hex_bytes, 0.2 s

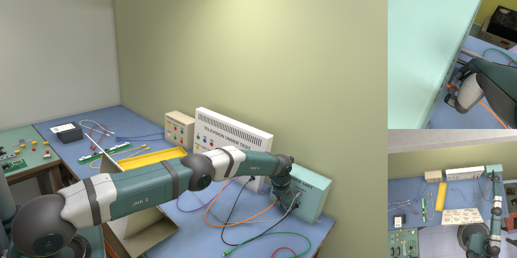R 380 677 788, -7 75 66, 55 58 -60, 0, tips 17 35 106, 19 54 109, 7 45 63. Base. Camera 720, 2 43 90, 100 -5 0

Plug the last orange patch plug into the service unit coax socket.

7EA8077F8800800800FFF7E37918487E986684B800800800800800800
